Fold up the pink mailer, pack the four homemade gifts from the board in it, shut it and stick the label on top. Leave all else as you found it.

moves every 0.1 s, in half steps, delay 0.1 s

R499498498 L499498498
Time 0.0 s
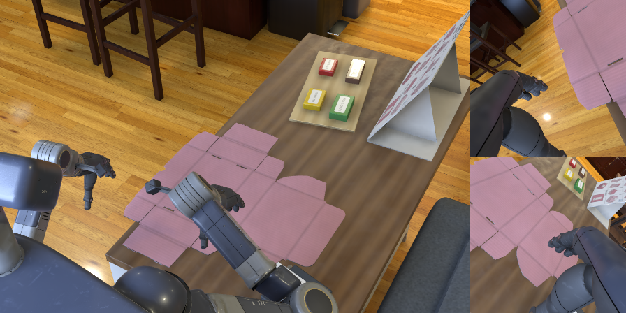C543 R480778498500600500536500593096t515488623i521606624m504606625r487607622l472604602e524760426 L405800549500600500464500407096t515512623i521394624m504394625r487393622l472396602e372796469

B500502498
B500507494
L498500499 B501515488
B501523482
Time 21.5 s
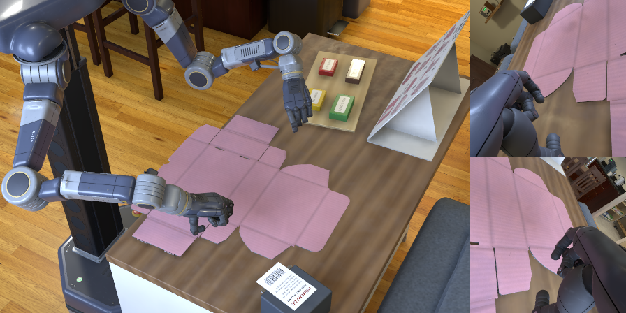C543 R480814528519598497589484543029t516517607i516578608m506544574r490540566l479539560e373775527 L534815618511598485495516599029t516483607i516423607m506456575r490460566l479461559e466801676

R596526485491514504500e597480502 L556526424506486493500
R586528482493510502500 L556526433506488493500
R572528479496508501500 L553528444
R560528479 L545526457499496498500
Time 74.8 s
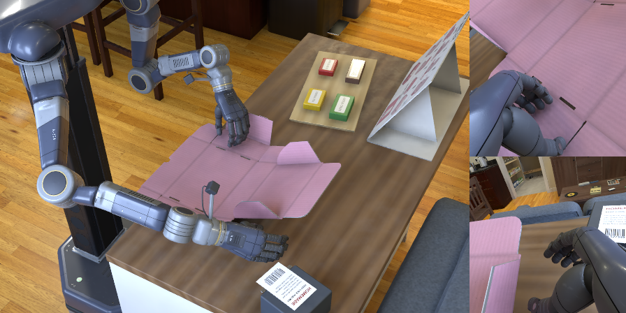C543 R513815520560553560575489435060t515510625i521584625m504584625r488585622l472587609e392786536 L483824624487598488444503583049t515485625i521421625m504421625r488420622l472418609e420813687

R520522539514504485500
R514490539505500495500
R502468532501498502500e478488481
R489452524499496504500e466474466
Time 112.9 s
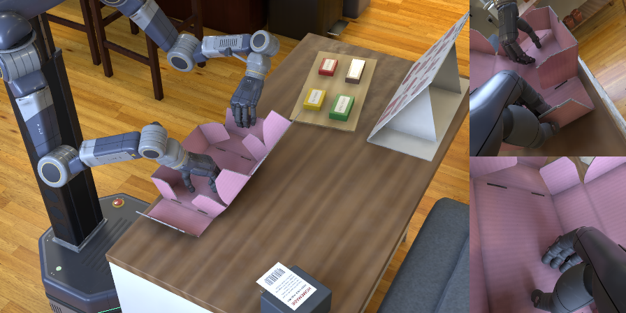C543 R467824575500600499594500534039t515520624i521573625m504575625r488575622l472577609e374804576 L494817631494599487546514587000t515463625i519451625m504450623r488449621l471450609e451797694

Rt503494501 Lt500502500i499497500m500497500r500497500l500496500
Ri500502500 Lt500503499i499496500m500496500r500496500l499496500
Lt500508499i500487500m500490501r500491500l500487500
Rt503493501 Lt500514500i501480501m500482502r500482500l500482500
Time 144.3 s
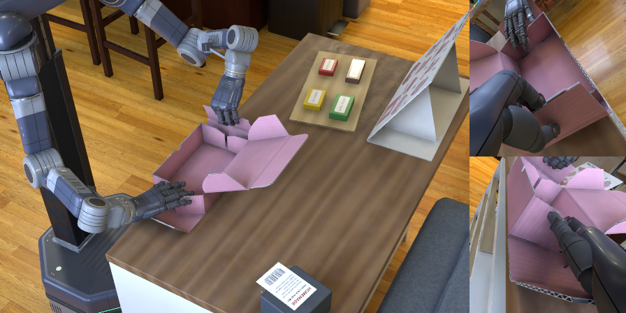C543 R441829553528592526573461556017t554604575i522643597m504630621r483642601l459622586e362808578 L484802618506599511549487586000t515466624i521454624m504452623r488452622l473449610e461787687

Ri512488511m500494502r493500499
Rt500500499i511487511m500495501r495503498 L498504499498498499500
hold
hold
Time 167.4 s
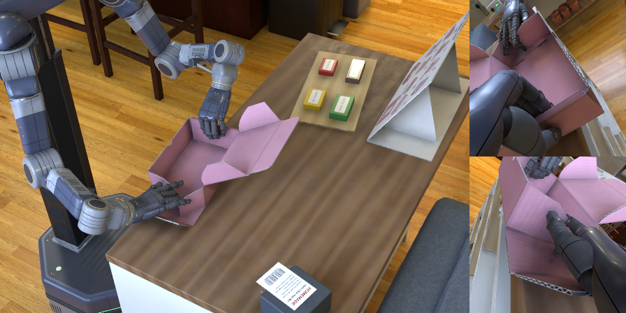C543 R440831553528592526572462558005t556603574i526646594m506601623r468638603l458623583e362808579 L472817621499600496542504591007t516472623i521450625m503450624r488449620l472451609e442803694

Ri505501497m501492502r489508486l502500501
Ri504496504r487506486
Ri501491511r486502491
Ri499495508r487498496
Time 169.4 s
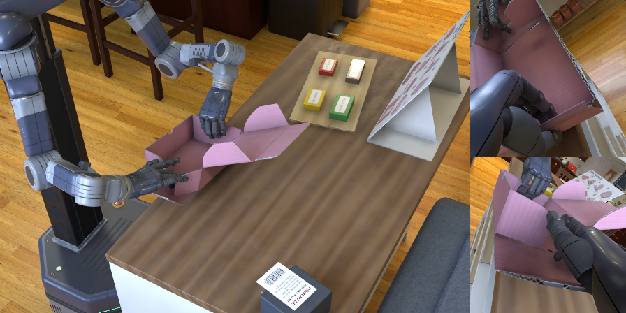C543 R439811555523594526572466560000t556603574i527645596m503590624r468636605l460622585e364805573 L472817621499600495542505591008t515475624i520452624m504450624r488450620l473452609e441803694

Ri500501499r485508484
Ri500502498r486505488
R499506496502508494500r496500499
R501522496502510494500r494497501
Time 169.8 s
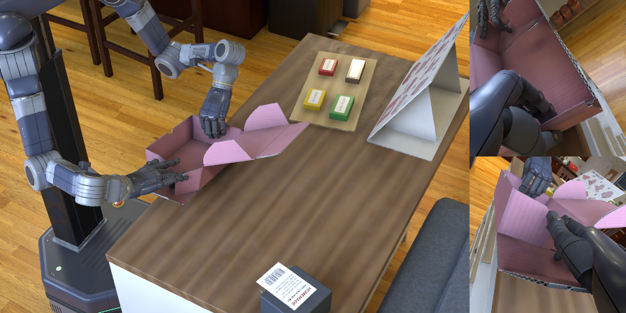C543 R439812555523594525572466560000t556603574i527644596m503590624r468641600l459624583e365805573 L472817621499600495541505591008t515474624i520452624m504450624r488450619l473452609e441804694

R501520496r491497500
R501508498501506496500r487497498
hold
Rr487497498
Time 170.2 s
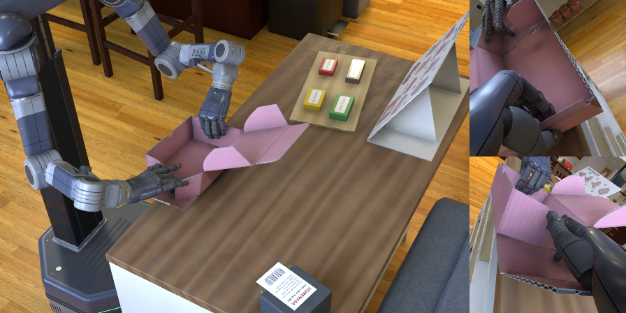C543 R439815555526593525573465558000t556603574i527644596m503590624r469640601l460623584e363806576 L472817621499600496541504591008t515474623i520452624m504450624r488450620l473452609e441803694

R499498502500500500500r488495501 L499500502500500500500t505466486i498522487m501510494
Rr488492504
Rr489491505
Rr488493502
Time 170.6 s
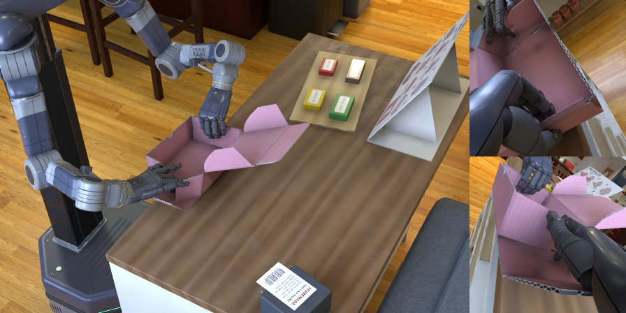C543 R440815555525594525573465559000t556603574i527644596m503590624r467638603l459622585e364806576 L472817621499600495542505591008t515474623i521452624m504450624r488450620l473452609e441803694

Rr488497498
R498500501r486502493
R501514498501508498500r486506488 L502506509
R503532497502516494500r486505488 L503510511502498501500
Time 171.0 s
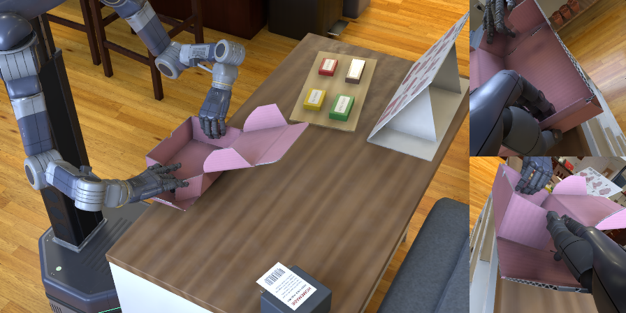C543 R440816555525594525573465558000t556603574i527644596m503590624r467638603l459621586e363806576 L472817621499600495542505591008t515474623i521452624m504450624r488450620l473452609e441803694

R503536497502518494500r486505488 L503512513504498501500
R502532499501516496500r486504488
R504526499501516498500r486503489 Lt504468488i497524486m501511494l500502499
R505522497502516499500m500499500r486502491
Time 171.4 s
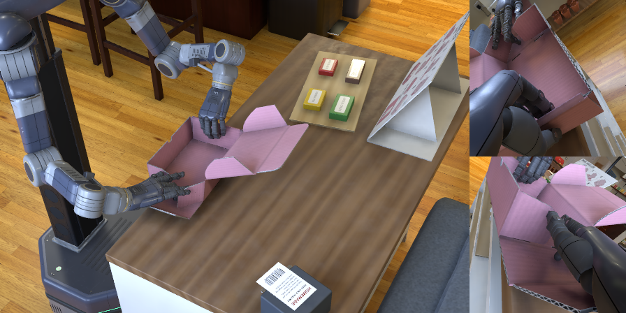C543 R440824555529593523577463552000t556603574i527644596m502591624r469643599l460624583e361809581 L472818621499600496542504591007t515472623i521451625m504450624r488449620l473451609e441803694

R503512497r486501493
R501502496501510498500m500498500r487500495
Rr487498497 L503510511502498501500
Rr487496499
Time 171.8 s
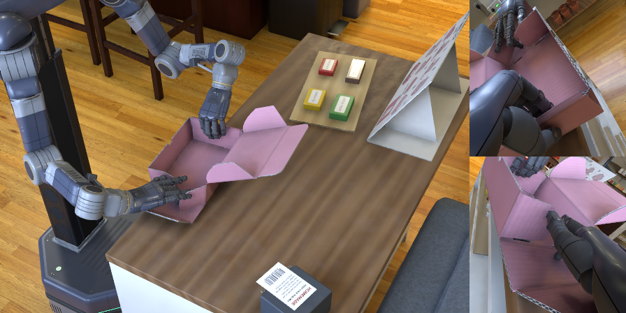C543 R441826555529593522579463549000t556603574i527644596m502591624r470643598l460624583e361809584 L472818621499600496542504591007t516472623i521450625m504449624r488449620l473452609e441803694

Rr494499499
Rr511489511
Rr514488512 Lt504470489i497525485l502502499
Rm500501500r514487512
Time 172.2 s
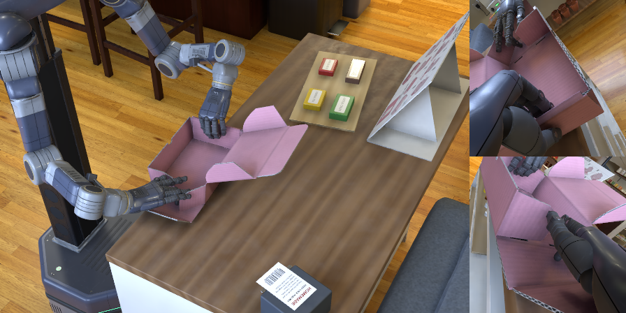C543 R441826555530593521579463548000t556603574i527644596m503589624r478638604l464623584e361810584 L472818621499600496542504591007t515472623i521451625m504450624r488449620l473452609e441803694

Rm500501500r513485510
R501500504r505484509
Rr499484508
Rr497488505
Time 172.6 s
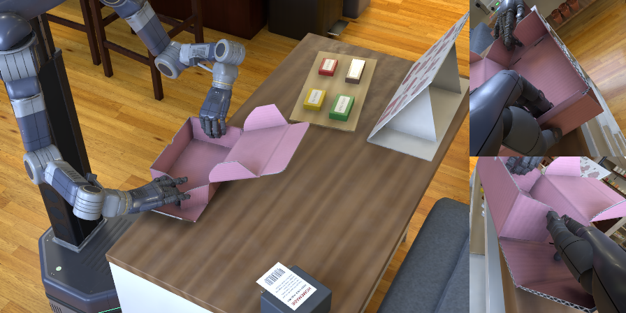C543 R441826555531593522580463547000t556603574i527644596m503590624r490619618l465623584e360810585 L473818622499600497541504591007t516473623i521451625m504450624r488450620l474452608e441803694

Rr498491503 Lt503469488l500501500
Rr499494501
Rr500495500
Rr500495500
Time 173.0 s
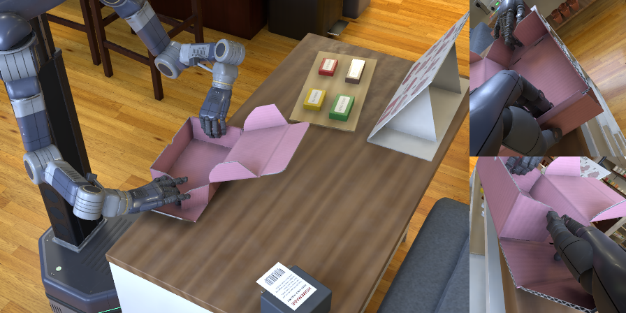C543 R441826555531593522580462546000t556603574i527644596m503590624r488606622l466623584e360810585 L473818622499600497541503591007t516473623i521451625m504450624r488450620l474452609e441803694

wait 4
R499498504
hold
R501498502
R501498502
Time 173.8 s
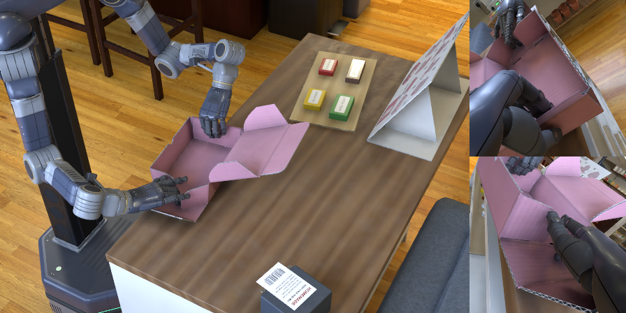C543 R441826555531593522580462546000t556603574i527644596m503590624r488603622l466623584e360810585 L473818622499600497541503591007t516473623i521451625m504450624r488450620l474452609e441803694

hold
R499486502
R496458501 L501506504502500501500
R493428502 L499504504502500499500
R492410506 L499502504
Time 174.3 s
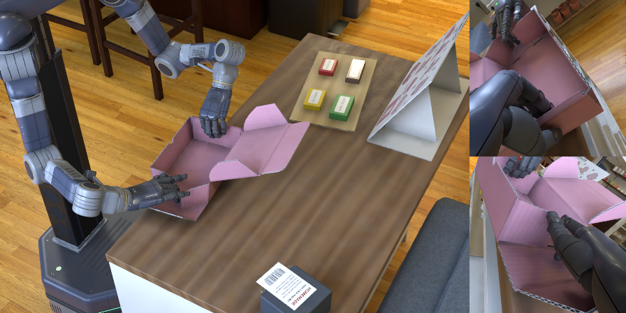C543 R441820555531593522580462546000t556603574i527644596m503590624r488603622l466623584e361809582 L473818622499600498541503591007t516473623i521451625m504450624r488450620l474452609e442803694

R493418509 L499500504
R496456505
L499500504500500500500
R499498502 Lt502469488i497526484m501510494l501502499
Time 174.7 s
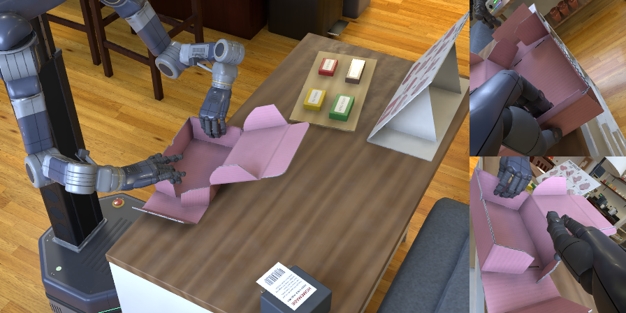C543 R440806556531593521580463547000t556603574i527644596m503590624r488603622l466623584e363808579 L473817622500600498541502591007t516473623i521451625m504450624r488450620l474452609e442803694

hold
R507488512499506502500 L502500501
R528462541499520510500 L511500497501502498500
R543442568497532518500 L518500495502504499500
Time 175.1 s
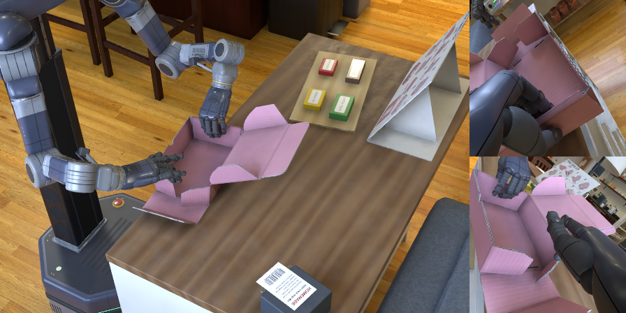C543 R441805556531593521581463545000t556603574i527644596m503590624r488603622l466623584e363808579 L473817622500600499541501591007t516473623i521451625m503451624r488450620l474453608e442803694

R549438578496538522500 L525500492502506499500
R548448582497540520500 L529500492500506500500
R542464588497540520500 L532500490498508499500
R536478595495540519500 L532500490498508499500
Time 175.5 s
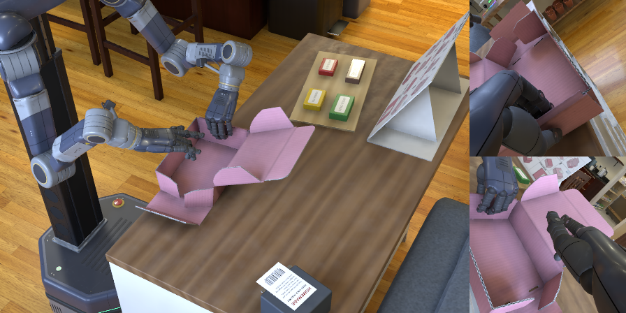C543 R452792575519598510596480518000t556603574i527644596m503590624r488603622l466623584e372806578 L479818620500600500546500589007t516473623i521451625m503451624r488450619l474453608e449799691

R532492602495540519500 L530500490500506500500
R529502606495540517500 L527500491501506498500
R529506606495542517500e577470513 L523500492498506499500
R523506588496536515500 L516500494498504499500
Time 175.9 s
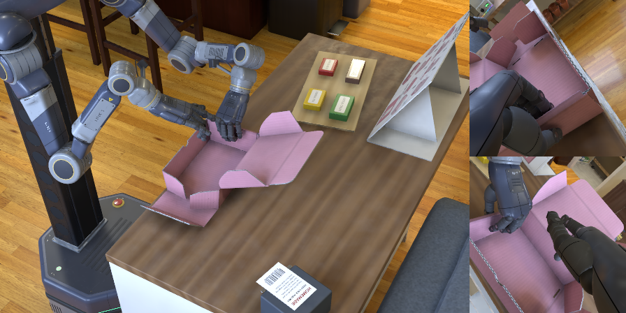C543 R458791597506600502599495488000t556603574i527644596m503590624r488603622l466623584e387801580 L486818618500600500551499586007t516473623i521451625m503451624r488450619l474453608e454794689

R512502547498518508500
R501500513499504502500
Lt501468488l500501500
hold
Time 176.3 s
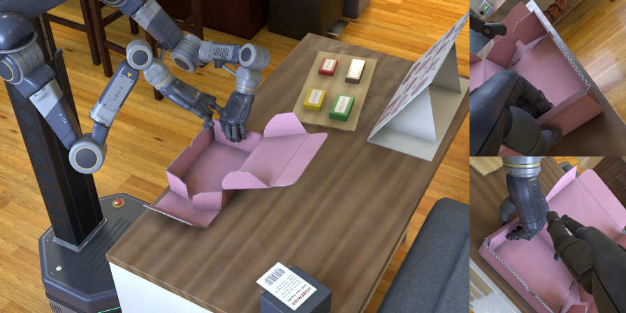C543 R461792606500600500597500476000t556603574i527644596m503590624r488603622l466623584e393798582 L488818617501600500552500586007t516473623i521451625m503451624r488450619l474453608e455794688

hold
hold
R496500499
hold
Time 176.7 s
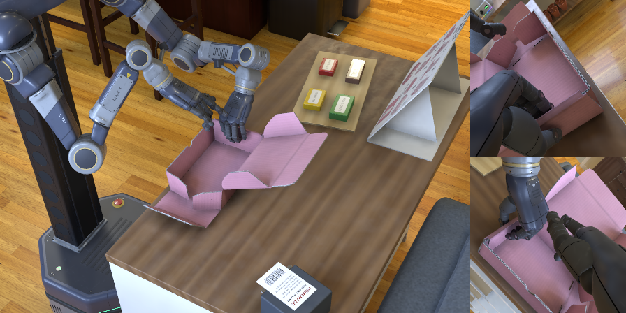C543 R460792606500600500597500476000t556603574i527644596m503590624r488603622l466623584e392798582 L488818617501600500551500586007t516473623i521451624m503451624r488450619l473453609e455794688

hold
hold
Rt500499502i500500499
Rt502494506i498467521m501487497r500495501l500499501
Rt501484515i495419515m502467484r500466497l500483513
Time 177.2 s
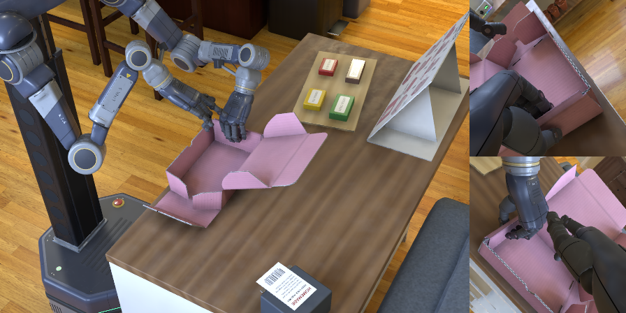C543 R460792606500600500597500476000t556602575i527643598m503590624r488603622l466623584e392798582 L487818617501600500551500586007t516473623i521451624m503451624r488450619l473453609e454794689

Rt492473521i494403476m503453457r502438471l505441517
Rt479470521i496434449m502465448r503444445l511419489
Rt479479513i498478456m501485460r502472443l511437460
Rl507472458
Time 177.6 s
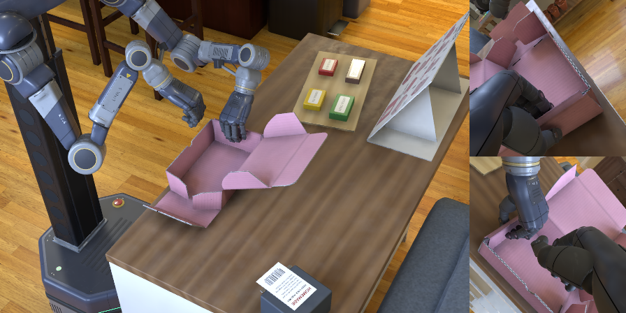C543 R460792606500600500597500476000t543573599i521541576m506540575r490537581l474549591e392798582 L487818617501600500551500586007t516473623i521451624m503451624r488450619l473453609e454794689

Rt497496501i500500494m500500494r500501489l504497476
Rt499497500i500501496r500501497
R504508516499502502500l500501496 Lt500473491i498522487m502508495l500501499
R517530557501504504500r500500499 Lt499481495i498518490m501506497r500499501l500500499
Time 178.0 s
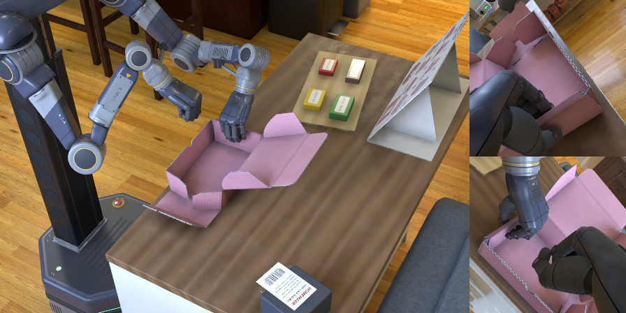C543 R460792606500600500597500476000t535566602i520542564m506540565r490538560l478537556e392798582 L487818617501600500551500586007t516473623i521451624m503451624r488450619l473453609e454794689

R530548592502508507500 Lt499486496i499514493m501503498r500498501l499500500
R535554599504510507500 Lt499489498i499511495m500501500
R535552584502510507500 Lt499491498i500509496l500499501
R534554555503512505500 Lt500493499i501508497m500501500r500499501l499498501
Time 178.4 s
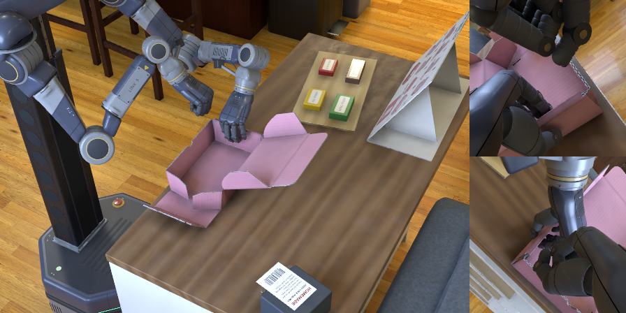C543 R468804627494600502595507469000t535565602i520542564m506540564r490538559l478538555e399797591 L487817617501600500551500586009t515474624i520451625m505450625r488448620l472453609e454794688

R529548529501512502500 Lt500494499i500507497l500499500
R514532510502508501500 L498500499m500501499
R502520501 Lt499495499
R498516499 Li500506498
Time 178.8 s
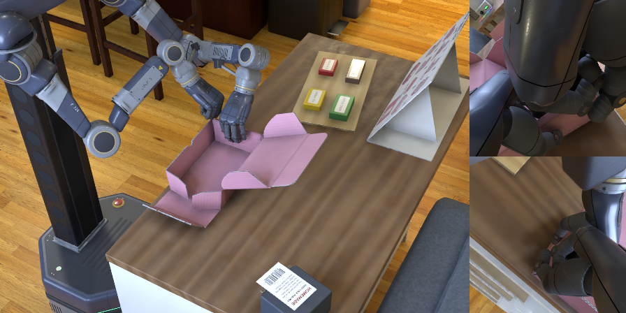C543 R472812631492600503593509463000t535565602i520542564m506540564r490538559l478538555e399797594 L487817617501600500551500586010t515475624i520450625m505450624r488448621l472452609e454794688

R498514499 Lm499500500
R498516499
R496518499 Lt500495499
R496524501m500501500
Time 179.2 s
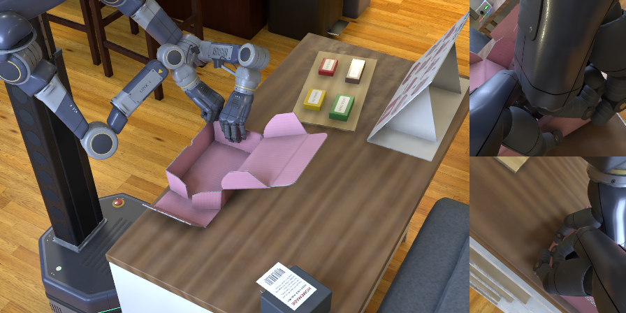C543 R473814631494600503593507463000t535565602i520542564m506539563r490538559l478538555e398798594 L487817617501600500551500586011t515476624i521450625m504449625r488448621l472452609e454794688

R496528501 Li499506497
hold
Lt501495499
Lt501491499i499509497m501505499
Rm499502502
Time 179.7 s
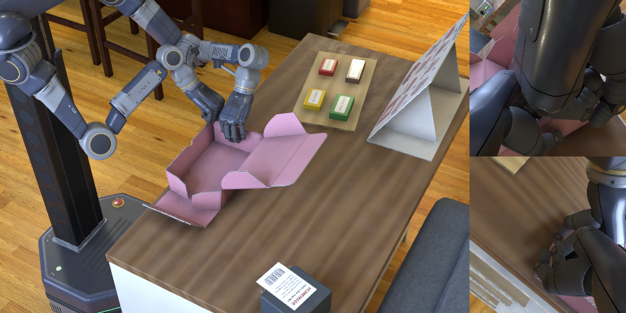C543 R473815630496600502593505463000t535565602i520542564m506539562r490538559l478538555e397798594 L487817617501600500551500586011t515476624i521451625m504450625r488448621l472452609e455794688

R491528502m499502503
R491532502
R491534502
Rm500502504
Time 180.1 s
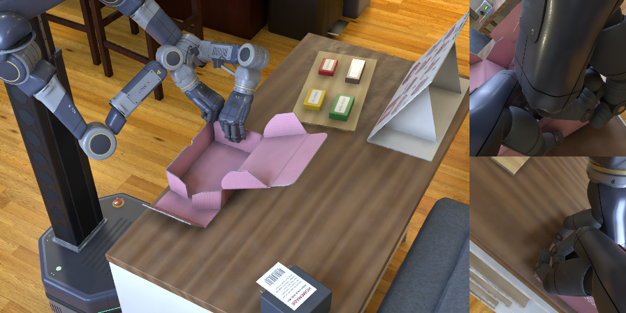C543 R473815630496600502593504463000t535565602i520542564m505540562r490538559l478538555e397799594 L487817617501600500552500586010t515476625i520452625m504451625r488448621l472452609e455793688

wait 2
R491538502m500502505
R491542502
R491542502m500502506
hold
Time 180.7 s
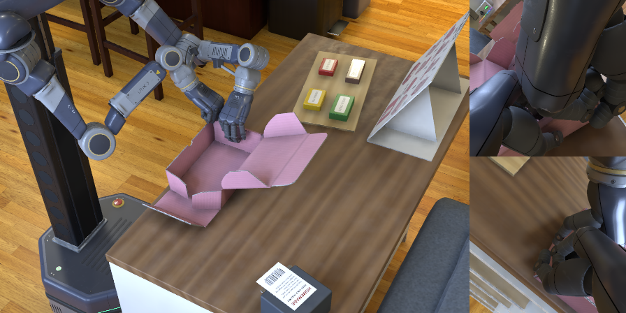C543 R473815630497600502593503463000t535565602i520542564m505539562r490538559l478538555e397799594 L487817617501600500552500586010t515476625i520452625m504451625r488448621l472452609e455793688

Rm500503506
hold
Rm500504506 Lt502486497i500510496r500501500
Lt503473492i499516492m500507496r500502499
Rm500504507 Lt505460484i498523488m501511494r500504498l501501500
Lt505458482i497524487m501512494r500504498
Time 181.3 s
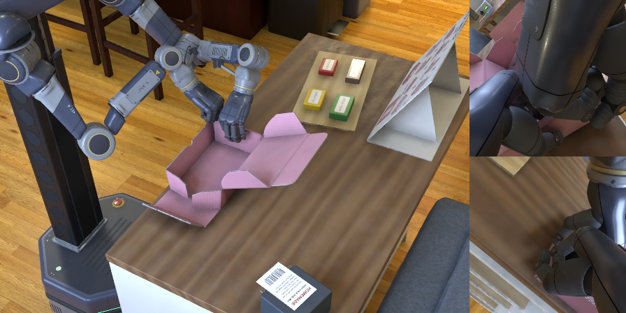C543 R473815631498600502593503463000t535565602i520542564m506540563r490538559l478538555e397799594 L487817617501600500551500586009t515476624i521452625m504451625r488449621l472452609e455793688

Lt506457481i496525486m502512494
Rm499504507
Lm502513493
Lm500514492
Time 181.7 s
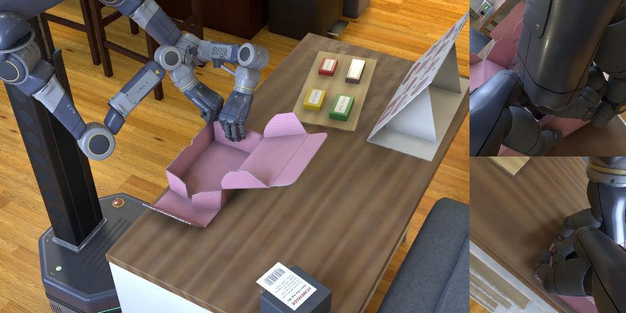C543 R473815631498600501593503463000t535565602i520542564m506540563r490538559l478538555e397799594 L487817617501600499551500586007t515475624i521452625m505452625r488452620l473453609e455793688

hold
hold
L501502504t502477493i498513494m500507496
L502502507501498502500t499500500i500499500m499500500r500499500
L506502510501496502500t500502500m500499500r500498500l500498500
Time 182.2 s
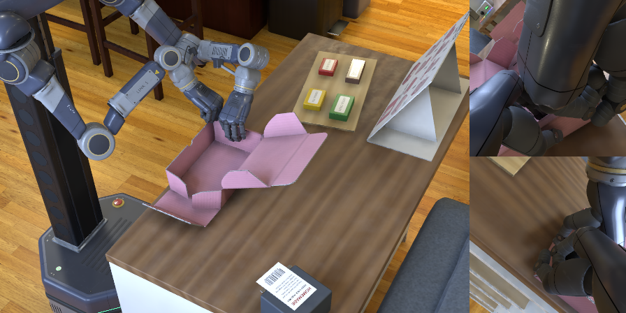C543 R473815631498600501593502463000t535565602i520542564m505540564r490538559l478538555e397799594 L487817617501600499552500586008t515475624i521452625m505452626r488452620l473453609e455793688

L506502510t501503500i501498501m500498500r500497500l500497500
L507504510502496501500t501504499i500498500m500498499r500497500l500496500
L507508510t500505500i500491500m500490499r500491501l499488500
L508514508t500501500i500486499m501491497r500492500l499481501
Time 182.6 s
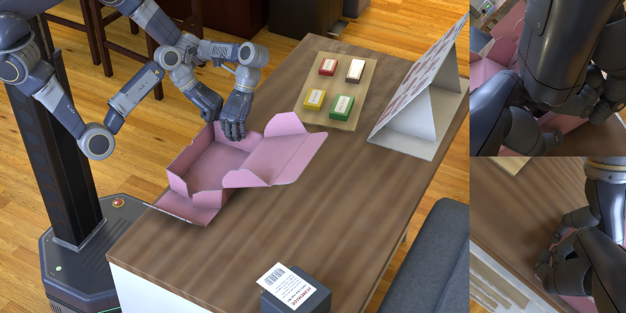C543 R473814631498600501593502463000t535565602i520542564m505541564r490538559l478538555e397799594 L488817618500600500549500587017t515478624i521446626m504446627r488447620l473449609e454794689

L507520506500498500500t500496500i500483499m501487498r500491500l500486500
L506524502t500492500i499491498m500492499r500491501l500493500
L504526501t500493500i499500500m500497501
Rm501503506 Lt500495500i500505500m500502501r500498501
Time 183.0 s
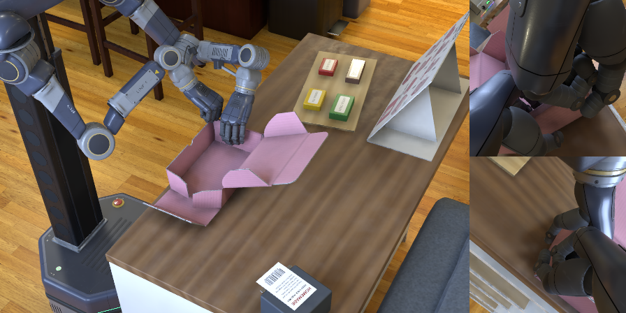C543 R473814631498600501593502463000t535565602i520542564m505541564r490538559l478538555e397799594 L488821620501600500549500587028t515474624i521431625m504433624r488435621l473433609e453795690

L504506499r500501500
Lr500502500
hold
L502502499
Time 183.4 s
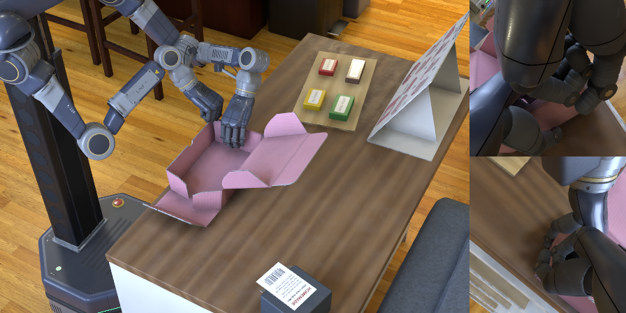C543 R473814631498600501593502463000t535565602i520542564m506540564r490538559l478538555e397799594 L488822620501600500549500587021t515471624i521435625m504435625r488435621l473433609e453795690

Rm499503505
L505504497
L505504495
Rm499502505
hold
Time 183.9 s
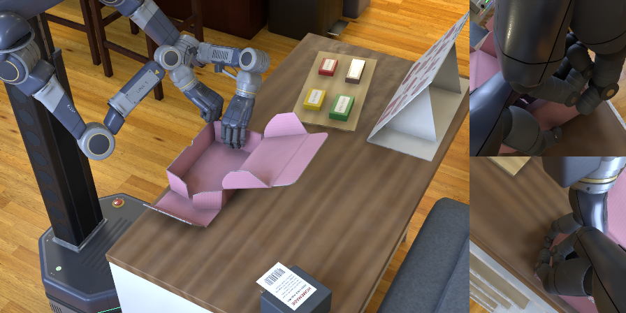C543 R473814631498600501593502463000t535565602i520542564m506540564r490538559l478538555e397799594 L489823619501600500549500587021t515471624i521435625m504435625r488435621l473433609e453795690

hold
Lt500496500i500504500m500505500r500505500l500505500
hold
Li500504500m500505500r500505500l500505500
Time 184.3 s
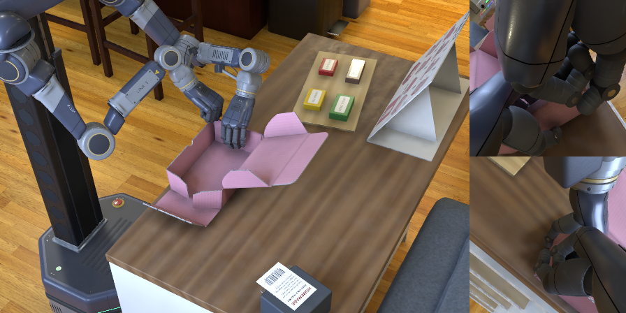C543 R473814631498600501593502463000t535565602i520542564m505540564r490538559l478538555e397799594 L489823619501600500549500587019t515470624i521436625m504436625r488436622l473434609e453795690

Rm500503504 Lt500497500i500499500m500500499r500500499l500505500
Lt501488496i499506498m500504498r500502499
Lt503473489i499514495m500508497r500504499
Lt505461479i499522491m500513495r501505498
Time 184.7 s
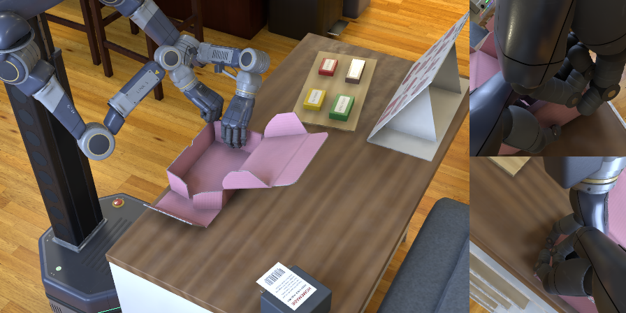C543 R473814631498600501593502463000t535565602i520542564m505540564r490538559l478538555e397799594 L488823619501600500549500587014t515467624i521438625m504438625r487439621l472441609e453795690

Lt505463480r501506498l501503499
Lt505462480m501513494
hold
hold
